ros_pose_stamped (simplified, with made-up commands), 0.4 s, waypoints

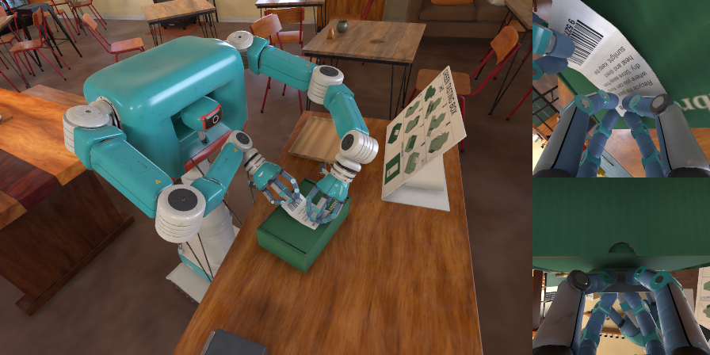R 431 -6 102, 83 3 -56, 37 71 60, 16, tips 0 -15 123, 15 0 123, 0 14 123, -15 0 123. L 512 -15 90, -21 -55 -81, -13 84 -53, 10, tips 0 11 122, 13 0 123, 0 -13 123, -13 0 123. Base. Camera 768 -484 719, -49 56 -67, 79 60 -8
right_pose: {position: {x: 0.4306, y: -0.0057, z: 0.1020}, orientation: {x: 0.328, y: 0.820, z: 0.192, w: 0.428}}
right_gripper: {position: 0.0155}
right_thumb: {thumb_x: 0.0000, thumb_y: -0.0147, thumb_z: 0.1232}
right_index: {index_x: 0.0149, index_y: 0.0000, index_z: 0.1234}
right_middle: {middle_x: 0.0000, middle_y: 0.0142, middle_z: 0.1232}
right_ring: {ring_x: -0.0146, ring_y: 0.0000, ring_z: 0.1232}
left_pose: {position: {x: 0.5122, y: -0.0155, z: 0.0905}, orientation: {x: 0.031, y: -0.950, z: 0.284, w: 0.122}}
left_gripper: {position: 0.0103}
left_thumb: {thumb_x: 0.0000, thumb_y: 0.0107, thumb_z: 0.1215}
left_index: {index_x: 0.0130, index_y: 0.0000, index_z: 0.1232}
left_middle: {middle_x: 0.0000, middle_y: -0.0130, middle_z: 0.1232}
left_ring: {ring_x: -0.0132, ring_y: 0.0000, ring_z: 0.1231}
base: {forward: 0.0000, left: 0.0000, turn_left: 0.000}

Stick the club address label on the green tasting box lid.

right_pose: {position: {x: 0.4291, y: -0.0061, z: 0.1027}, orientation: {x: 0.328, y: 0.820, z: 0.192, w: 0.428}}
right_gripper: {position: 0.0158}
right_thumb: {thumb_x: 0.0000, thumb_y: -0.0154, thumb_z: 0.1229}
right_index: {index_x: 0.0145, index_y: 0.0000, index_z: 0.1232}
right_middle: {middle_x: 0.0000, middle_y: 0.0146, middle_z: 0.1235}
right_ring: {ring_x: -0.0145, ring_y: 0.0000, ring_z: 0.1235}
left_pose: {position: {x: 0.5098, y: -0.0127, z: 0.0759}, orientation: {x: 0.033, y: -0.952, z: 0.276, w: 0.128}}
left_gripper: {position: 0.0399}
left_thumb: {thumb_x: 0.0000, thumb_y: 0.0406, thumb_z: 0.1285}
left_index: {index_x: 0.0130, index_y: 0.0000, index_z: 0.1233}
left_ring: {ring_x: -0.0326, ring_y: 0.0000, ring_z: 0.1288}
